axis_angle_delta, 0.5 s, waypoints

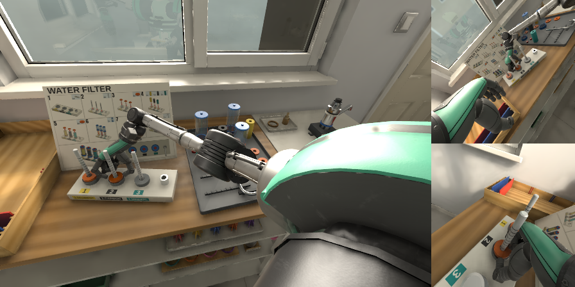R 590 -125 44, -31 21 -93, 51 86 3, 29, tips 16 16 107, 16 77 108, 6 43 73, -10 42 63, -22 40 56. L 496 154 261, -1 0 -100, -58 81 0, 50, tips 15 -14 124, 21 -79 125, 4 -79 125, -12 -80 122, -27 -82 109. Base. Head -45 37. Camera 94 -62 541, 52 -57 -64, -71 -70 5

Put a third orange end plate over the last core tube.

right position: 0.8 -0.7 2.1; rotation: -0.02 0.06 -1.00 0.5; gripper: 2.9; thumb: 0.0 0.0 0.0; index: 0.0 0.0 0.0; middle: 0.0 0.0 0.1; ring: 0.0 -0.1 0.2; little: 0.1 0.0 0.2
left position: 0.0 0.0 0.0; gripper: 5.0; thumb: 0.0 0.0 0.0; index: 0.0 0.0 0.0; middle: 0.0 -0.1 0.0; little: 0.0 -0.1 0.0
base: 0.0 0.0 0.0
